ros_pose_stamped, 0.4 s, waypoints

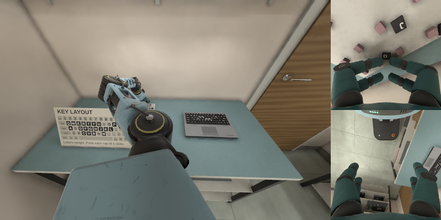R 285 -6 1236, 0 0 -100, 0 100 0, 112, tips 19 -66 131, 19 66 131, -19 66 131, -19 -66 131. L 53 797 809, 22 16 -96, -59 81 0, 9, tips 19 13 109, 19 -12 109, -19 -13 109, -19 12 109. Base. Head 77 42. Camera 69 85 1374, 16 72 -68, 98 -22 0
right_pose: {position: {x: 0.2848, y: -0.0058, z: 1.2358}, orientation: {x: 0.000, y: -1.000, z: 0.001, w: 0.001}}
right_gripper: {position: 0.1117}
right_thumb: {thumb_x: 0.0186, thumb_y: -0.0658, thumb_z: 0.1312}
right_index: {index_x: 0.0186, index_y: 0.0657, index_z: 0.1312}
right_middle: {middle_x: -0.0186, middle_y: 0.0657, middle_z: 0.1312}
right_ring: {ring_x: -0.0186, ring_y: -0.0657, ring_z: 0.1312}
left_pose: {position: {x: 0.0529, y: 0.7973, z: 0.8087}, orientation: {x: -0.306, y: 0.942, z: 0.042, w: 0.133}}
left_gripper: {position: 0.0090}
left_thumb: {thumb_x: 0.0185, thumb_y: 0.0129, thumb_z: 0.1089}
left_index: {index_x: 0.0186, index_y: -0.0123, index_z: 0.1092}
left_middle: {middle_x: -0.0186, middle_y: -0.0126, middle_z: 0.1091}
left_ring: {ring_x: -0.0186, ring_y: 0.0125, ring_z: 0.1090}
base: {forward: 0.0000, left: 0.0000, turn_left: 0.000}
head: {pan: 1.350, tilt: 0.740}

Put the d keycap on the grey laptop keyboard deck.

right_pose: {position: {x: 0.2847, y: -0.0066, z: 1.2358}, orientation: {x: 0.000, y: -1.000, z: 0.000, w: 0.001}}
left_pose: {position: {x: 0.0520, y: 0.7971, z: 0.8063}, orientation: {x: -0.306, y: 0.942, z: 0.043, w: 0.132}}
left_gripper: {position: 0.0053}
left_thumb: {thumb_x: 0.0185, thumb_y: 0.0115, thumb_z: 0.1092}
left_index: {index_x: 0.0186, index_y: -0.0109, index_z: 0.1093}
left_middle: {middle_x: -0.0186, middle_y: -0.0059, middle_z: 0.1091}
left_ring: {ring_x: -0.0186, ring_y: 0.0058, ring_z: 0.1091}
base: {forward: 0.0000, left: 0.0001, turn_left: 0.000}
head: {pan: 1.348, tilt: 0.740}
